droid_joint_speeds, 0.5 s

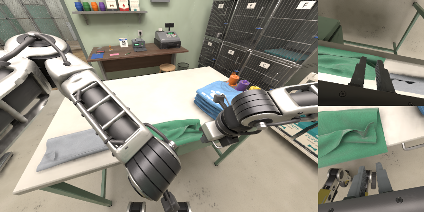R joints 114 56 -122 142 -105 67 72, 326 -176 890, 23 6 -97, 26 -97 0, 20. L joints 99 4 -105 137 72 -95 148, 265 31 888, 42 12 -90, -26 97 0, 20. Torso joints 364. Base. Head 0 43. Camera 124 1 1242, 73 0 -68, 0 -100 0

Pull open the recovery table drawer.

[0.00, 0.00, 0.00, 0.00, 0.00, 0.00, 0.00, 0.82, 0.00, 0.01, 0.00, -0.01, -0.01, 0.01, -0.01, 0.82, 0.000, -0.076, 0.007, -0.395, 0.00, 0.00]
